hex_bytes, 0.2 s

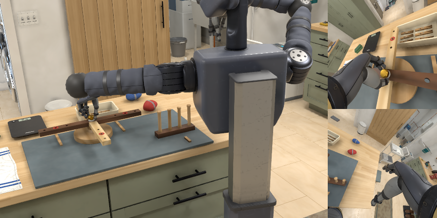R 204 418 1816, 0 100 0, -16 0 99, 96, tips 15 -12 123, 21 106 124, 4 106 125, -13 107 122, -28 104 102. L -373 756 1785, 1 100 0, 86 0 -52, 33, tips 15 -23 125, 24 -71 126, 7 -71 126, -10 -40 66, -21 -39 59. Base. Camera 1771, -2 38 92, 100 5 0

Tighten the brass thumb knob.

8008008008008008000008008008008008008008008008008008008008008008007FC7FE80080D8032E2ACB8007D4800800827800800826800800800800800800800800800800
